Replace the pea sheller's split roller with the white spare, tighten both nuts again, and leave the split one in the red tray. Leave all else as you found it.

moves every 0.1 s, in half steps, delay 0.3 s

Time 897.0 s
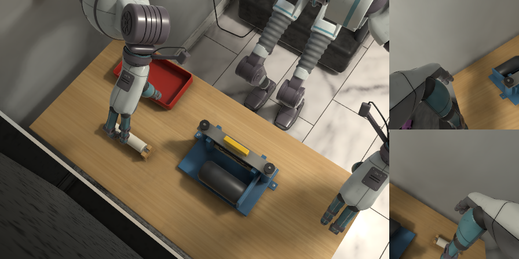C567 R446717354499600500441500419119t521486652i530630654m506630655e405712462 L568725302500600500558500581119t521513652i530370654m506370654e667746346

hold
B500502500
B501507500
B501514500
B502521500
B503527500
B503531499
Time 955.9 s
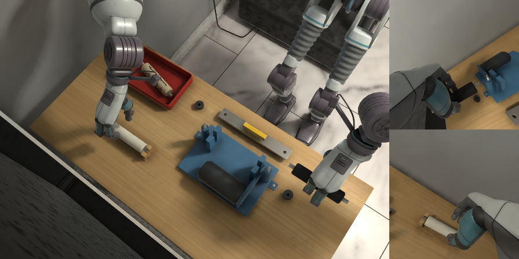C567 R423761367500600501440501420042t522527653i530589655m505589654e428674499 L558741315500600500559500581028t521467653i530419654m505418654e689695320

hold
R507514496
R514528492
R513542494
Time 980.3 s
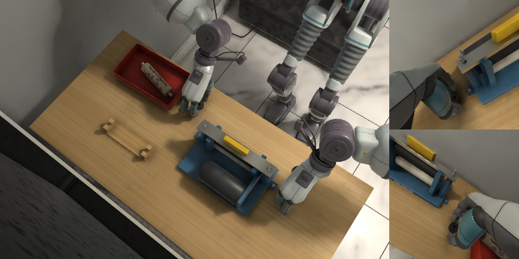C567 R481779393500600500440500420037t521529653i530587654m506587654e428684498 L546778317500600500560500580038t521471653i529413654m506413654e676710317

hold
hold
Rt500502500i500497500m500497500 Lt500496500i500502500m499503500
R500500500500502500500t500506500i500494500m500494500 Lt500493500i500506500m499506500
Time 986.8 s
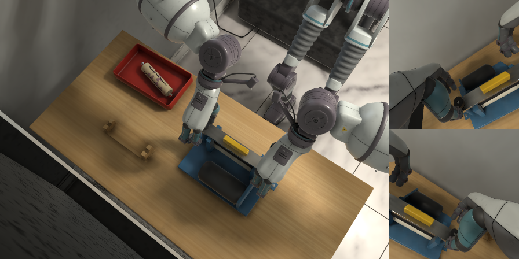C567 R485751357500600500440500420052t520517654i530590655m506590655e430667466 L529750323500600500560500580052t522482654i530410654m506410654e655702309

R457502503t495512499 L460500505t506489499
R462502520t492508499 L466500521
R478502535t491502499e493498543 L478500535t509497501e468502496
R494502541t492497500 L494500541t508503502e481500497
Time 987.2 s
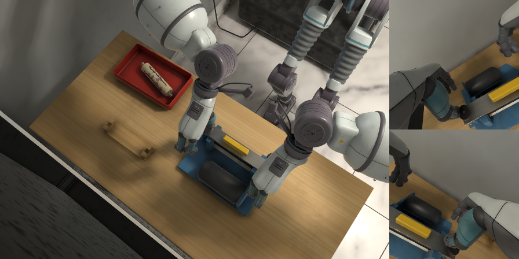C567 R481751352500600500440500420043t528527653i530590655m506590655e430668463 L525751317500600501560499580044t516475652i530410654m506410654e653703308

R514502536t495493501 L514500538t505507502
R528502526t497490502 L527502530t502510502
R536500511t500490502 L534502511t498511502
R539500498t504490502 L538504496t495511501
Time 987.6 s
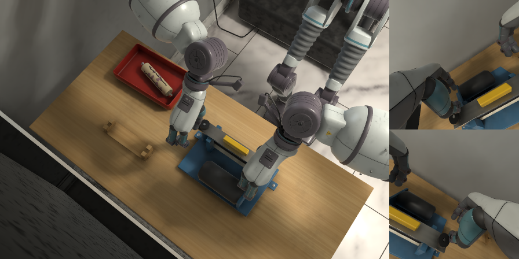C567 R476751358500600500439500420035t518535651i530590655m506590655e429667471 L520750323500600500560500580034t525465652i530410654m506410654e647703307

R534500480t508493501 L534502480t492508500
R525500469t510497501 L525502469t489504500
R506500461t510503500e509492462 L506502461t490498499
R488500462t508507500 L490502463t492494499
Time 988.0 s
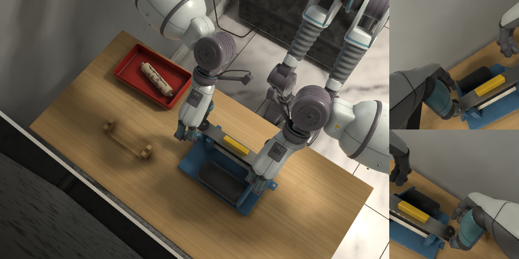C567 R482751361500600500440500420048t513522653i530590655m506590655e429668470 L526750326500600500559500580048t530478654i530410654m506410654e651703308

R472500472t504510499 L474500474t496491499
R464504489t500511499 L466502488t500490499
R462502506t497510499 L464500505t504490500
R466502519t493508499 L468500519t508492500
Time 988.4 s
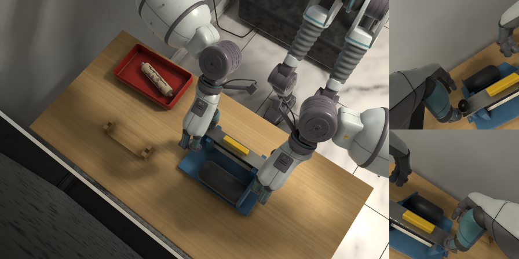C567 R484751353500600500440500420052t526518654i530590655m506590655e430667463 L528750318500600500559500580052t516482653i530410654m506410654e656702309

R475502531t490503500 L478500533t511496501e467502494
R490502540t489497500 L490502542t512502502e478500496
R510504539t490492501 L511502541t510508502
R527502530t493487502e499496511 L525502533t506513502
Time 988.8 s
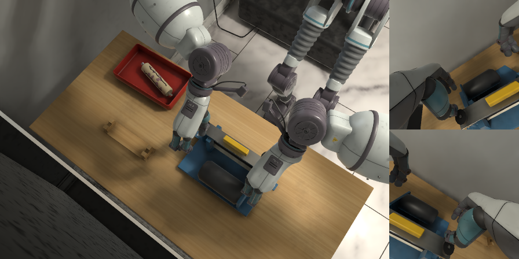C567 R478751354500600500439500421035t529535652i530590655m506590655e430668466 L522750319500600500560500580036t514466651i530410654m506410654e650703308

R537502513t498487502e501494489 L537502513t501514502e526502505
R540500495t501489501 L538502496t497513502e535502505
R535504482t506492501 L534508480t494509501e536504505
R522496467t509496501 L520498468t491505500e532488504
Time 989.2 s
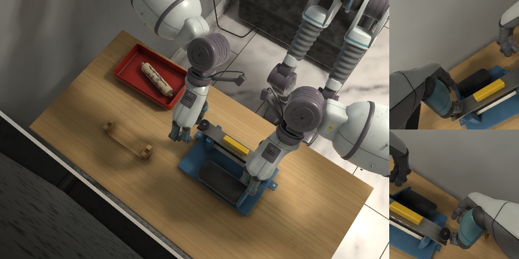C567 R479751361500600500440500420039t515530652i530590655m506590655e428668472 L523750326500600500560500580038t529469653i530410654m506410654e648703308

R507500463t510502501 L507500463t491498499
R491500465t508508500 L493500465t492493499
R474500474t505511500 L477500475t495489499
R463502487t501513499 L468502488t499488499
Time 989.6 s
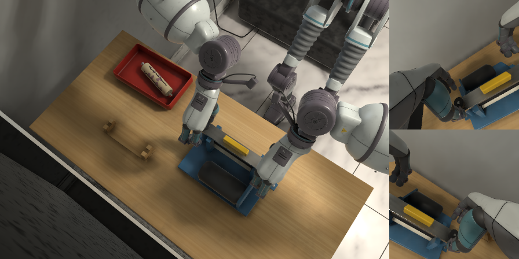C567 R485751357500600500440500420055t518514653i530590655m506590655e430667466 L529750322500600500559500580055t525486654i530410654m506410654e655702309

R462502504t497514499 L464502503t503487499
R464502520t493510499 L466500519t508489500
R473502532t490506499 L478500533t510493500
R489502538t488499500 L488500540t514499501
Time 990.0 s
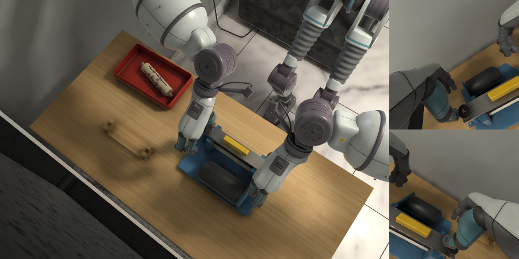C567 R481751352500600500440500420048t531522654i530590655m506590655e430667463 L525751317500600500560500580047t513478653i530410654m506410654e654702308

R510502537t490493501 L508500539t511506502
R524502529t493489501 L525502531t507511503e511498501
R535502513t497488501e502496491 L534502511t502512502e526494503
R538502496t501488501e505494474 L538502496t497512502e535492505
